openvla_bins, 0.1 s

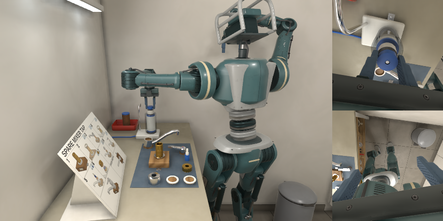R 411 -375 1295, 2 95 30, 95 -11 30, 110. L -100 -22 1314, 2 95 30, 100 0 -5, 36. Base. Camera 570, -2 -95 -30

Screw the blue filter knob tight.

128 128 128 128 128 128 255 128 128 128 127 109 122 0 128 128 128
